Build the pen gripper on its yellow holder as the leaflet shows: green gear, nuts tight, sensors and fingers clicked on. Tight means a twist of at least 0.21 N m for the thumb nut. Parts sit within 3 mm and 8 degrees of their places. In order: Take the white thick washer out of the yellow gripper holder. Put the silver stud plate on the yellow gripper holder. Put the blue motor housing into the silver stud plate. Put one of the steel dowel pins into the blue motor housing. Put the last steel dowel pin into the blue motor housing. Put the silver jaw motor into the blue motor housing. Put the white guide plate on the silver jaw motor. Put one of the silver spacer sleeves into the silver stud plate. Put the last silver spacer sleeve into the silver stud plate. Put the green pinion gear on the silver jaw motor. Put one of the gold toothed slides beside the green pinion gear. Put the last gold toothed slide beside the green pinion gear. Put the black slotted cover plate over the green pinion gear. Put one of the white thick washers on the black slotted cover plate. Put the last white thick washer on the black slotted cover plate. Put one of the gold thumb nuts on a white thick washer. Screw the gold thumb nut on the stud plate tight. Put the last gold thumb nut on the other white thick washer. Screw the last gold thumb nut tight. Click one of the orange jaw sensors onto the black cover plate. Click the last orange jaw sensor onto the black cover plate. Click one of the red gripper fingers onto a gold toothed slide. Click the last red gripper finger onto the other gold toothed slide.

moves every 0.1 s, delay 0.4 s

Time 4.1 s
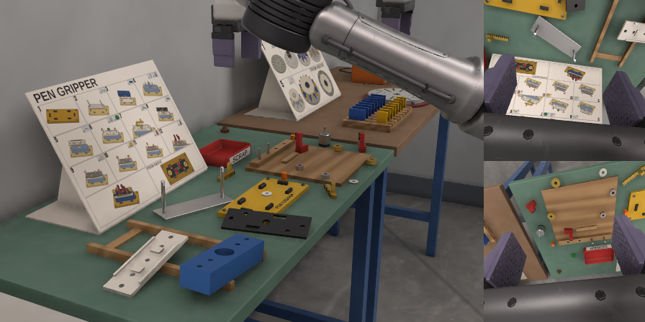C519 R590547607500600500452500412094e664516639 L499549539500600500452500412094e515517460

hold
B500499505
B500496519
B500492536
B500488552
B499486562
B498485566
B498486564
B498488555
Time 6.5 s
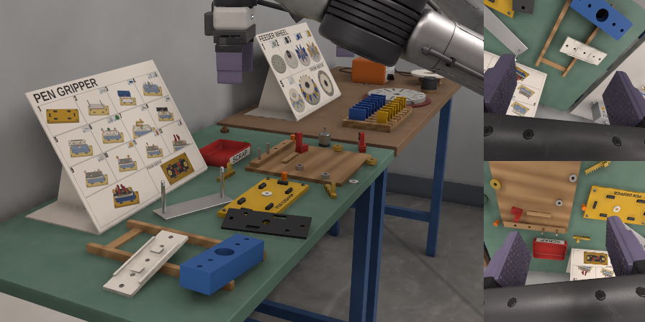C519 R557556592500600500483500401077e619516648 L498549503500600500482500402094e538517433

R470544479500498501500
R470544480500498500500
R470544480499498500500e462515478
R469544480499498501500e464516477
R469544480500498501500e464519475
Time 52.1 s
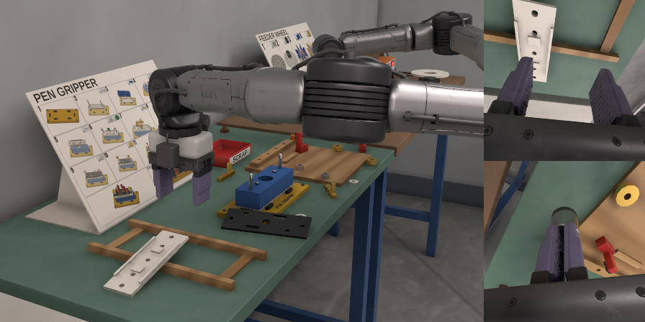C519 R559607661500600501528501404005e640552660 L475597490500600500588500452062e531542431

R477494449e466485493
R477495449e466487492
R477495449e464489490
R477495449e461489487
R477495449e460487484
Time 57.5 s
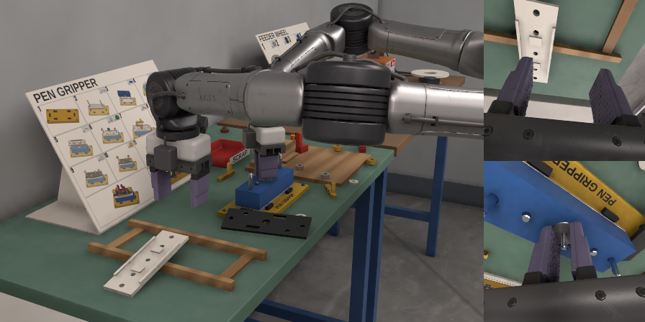C519 R514613560500600500528500404015e566542618 L474599489501600501588500452062e531544431

R524494544e532496535 L483522494505500498500
R525497546500500500515e536497535 L490513496503500499500
R525497547 L495505498
R524497547
R524497546
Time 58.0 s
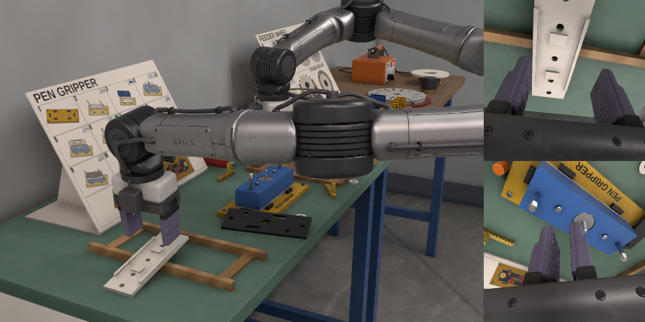C519 R520601572500600500528500404015e578536631 L461615484508599514588499452065e528559440

R525498546e540504526
R525498546e542504524
R525497547e542506521
R525497547
R524497545 L500500500
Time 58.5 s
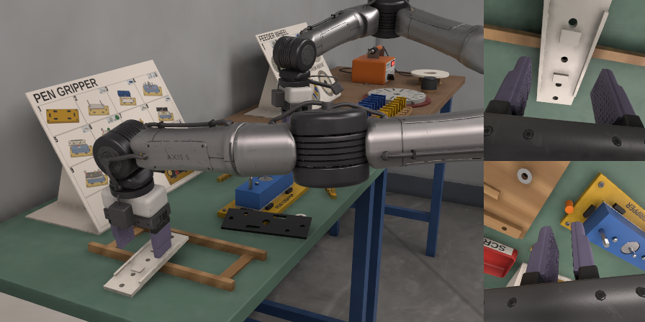C519 R532600594500600499528500404022e595538644 L459617484509598515588500452065e528560442

R523498543
R519498537
R514498528
R509499517
hold
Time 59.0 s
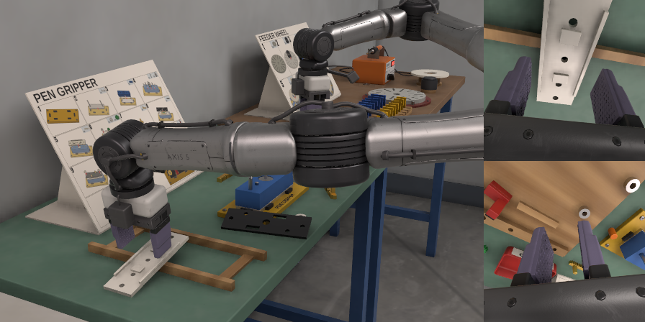C519 R545598618500600499528499404030e617542655 L459617484509598515588500452065e528560442

hold
hold
R500500500
L500501500
L501506502
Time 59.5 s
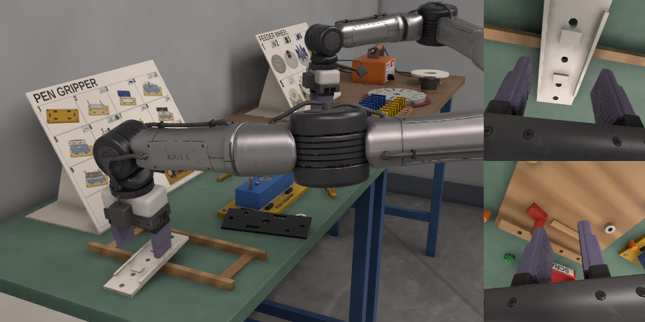C519 R552597631500600499528499404030e629546658 L459617484509598515588500452065e528560442

L502511503500501500500
L502515504
L502517504
L502514503
L501508502500500501500
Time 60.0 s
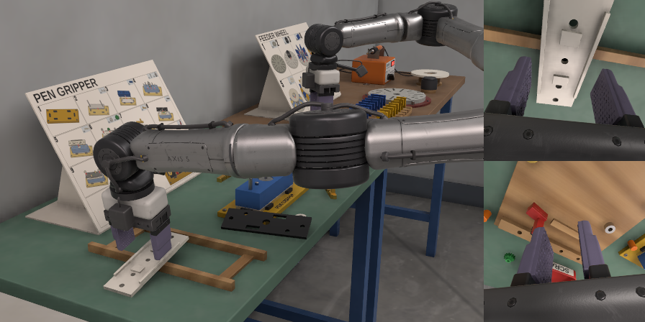C519 R552597630500600500528500404030e629545658 L459619484509598515588500452065e528561442

L500503501
hold
hold
L500500500500500500484
hold
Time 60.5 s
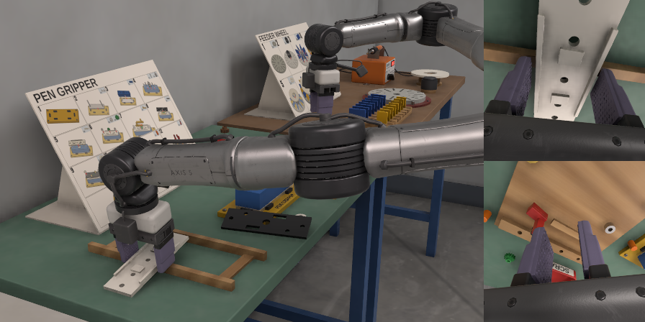C519 R552597631500600500528500404030e629545658 L460625486508599515587500451065e528564443

hold
hold
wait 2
L500496500
L500488500500500500491e498491499
L500480500e498486497
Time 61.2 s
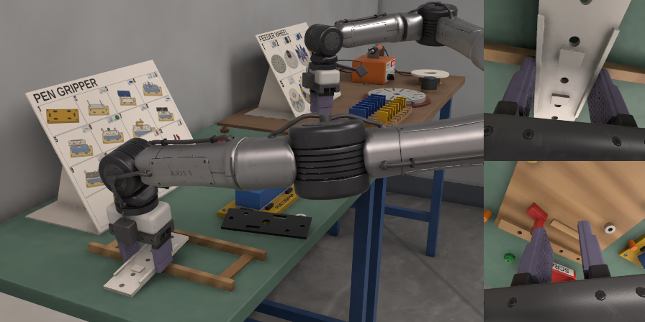C519 R552597630500600500528500404030e629545658 L460625486508599515587500451056e528564443

L500475501e499485496
L502474504e500485496
L505475508e500484495
L511479515499500500500
L517482524498500500500
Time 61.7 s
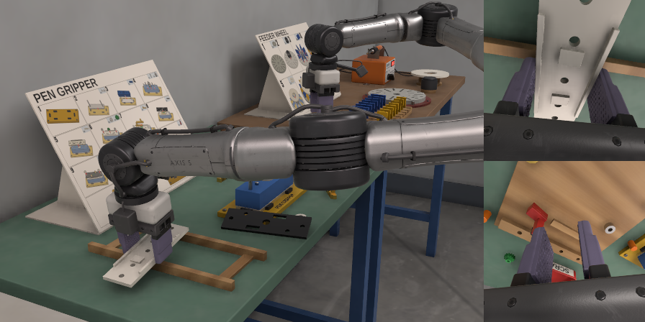C519 R552597631500600500528500404030e629546658 L460619486508599515587500451056e528561442

L523484533498500501500
L528491540498500501500
L530495543498500501500
L531496544498500501500e499489515
L530496544498500501500
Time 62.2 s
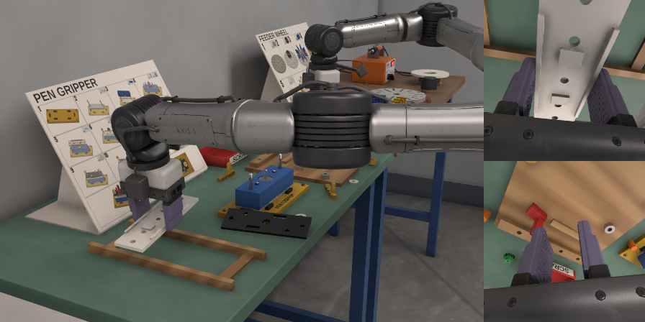C519 R552597630500600500528500404030e629546658 L466608493507599513587500452056e528554440

L530495544497500501500
L530496544497500501500
L531496544498500501500
L531496543498500501500e502491529
L530496543498500501500
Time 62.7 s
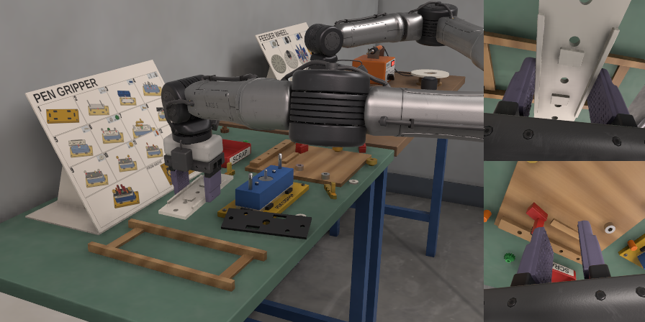C519 R552597630500600500528500404030e629545658 L483605518505600508588500452056e528548448

L530495544498500501500
L531496544497500501500
L530496543497500502500
L529496541498500502500e509494539
L523499533499500501500
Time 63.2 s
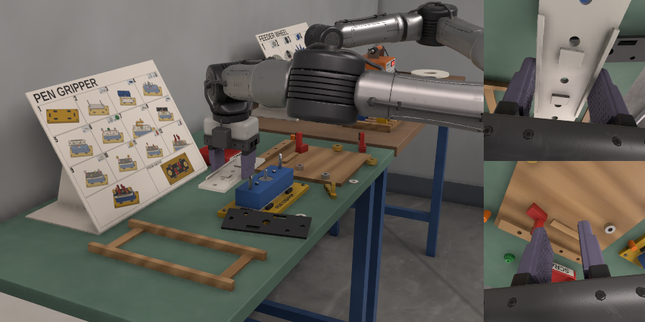C519 R552597630500600500528500404030e629545658 L499603541503600504588500452056e529545464

L515505521
L507509510499500500500
L503506504
hold
hold
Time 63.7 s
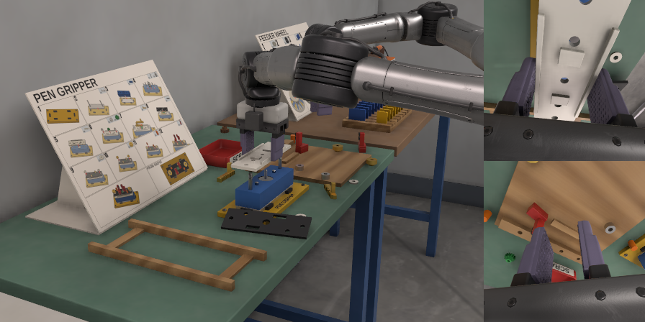C519 R552597631500600500528500404030e629545658 L512602559500600500588500452056e533543479

hold
L499502499
L499504499
L500505499
L500504500
L500505500
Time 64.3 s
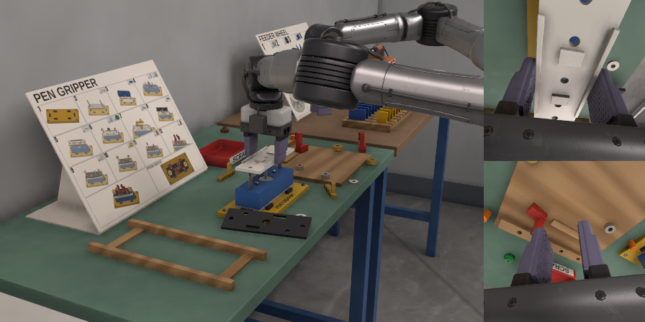C519 R552597630500600500528500404030e629545658 L514604560500600500588500452056e534544483

L500504500
L500503500
hold
hold
L500499500
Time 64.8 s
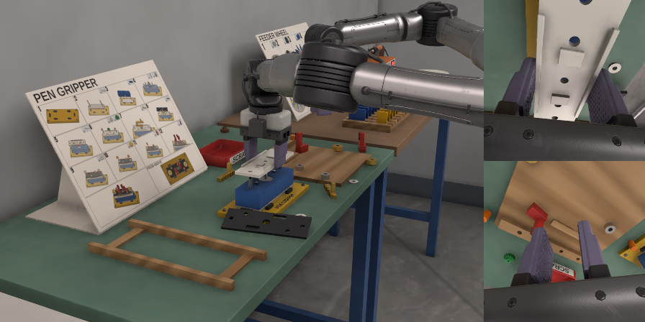C519 R552597631500600500528500404030e629545658 L513607560500600500588500452056e534546482

hold
L500503500
L500508500
L500511500
L500512500
L500516499
L500520499
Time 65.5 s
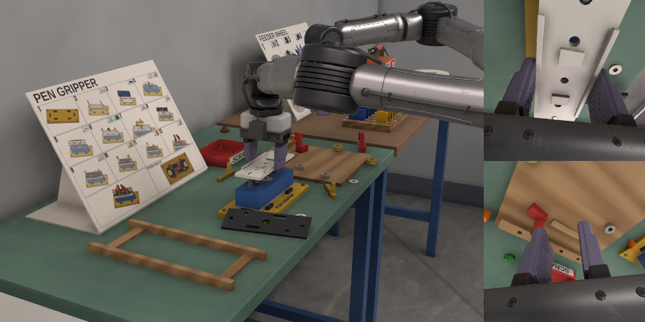C519 R552597630500600500528500404030e629545658 L513608560500600500588500452056e534547482

L500523499
L500514499
hold
hold
L500502499498500501500
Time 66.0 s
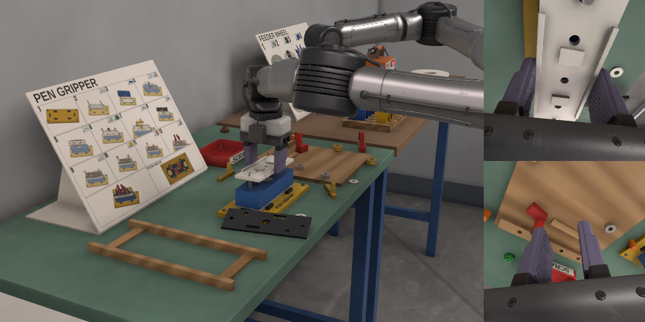C519 R552598631500600500528500404030e629546658 L513613560500600499588499452056e533551483

hold
L500502499498500501510
L500502499498500501506
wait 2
R500501499500500500503 L500499500
R497504495 L500490500
